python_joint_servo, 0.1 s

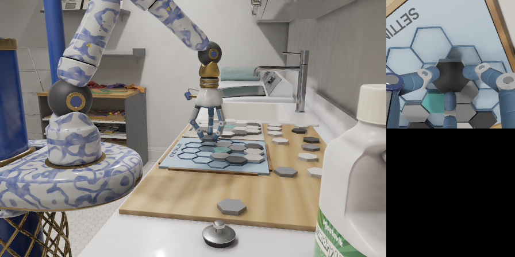R joints -44 19 -14 113 6 48 -1, 405 217 62, 0 0 -100, 88 47 0, 37, tips 0 -25 145, 24 13 146, -24 13 146. Torso joints 586. Base. Camera 526 -784 328, -16 96 -24, 99 17 0
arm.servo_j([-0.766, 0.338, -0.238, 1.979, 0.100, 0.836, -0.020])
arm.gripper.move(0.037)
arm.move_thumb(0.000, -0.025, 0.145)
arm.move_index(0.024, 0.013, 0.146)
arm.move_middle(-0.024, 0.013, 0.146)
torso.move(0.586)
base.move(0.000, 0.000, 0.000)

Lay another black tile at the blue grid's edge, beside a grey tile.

arm.servo_j([-0.778, 0.374, -0.216, 1.939, 0.110, 0.837, -0.016])
arm.gripper.move(0.022)
arm.move_thumb(0.000, -0.008, 0.137)
arm.move_index(0.000, 0.000, 0.133)
arm.move_middle(0.000, 0.000, 0.133)
base.move(0.000, 0.000, 0.001)
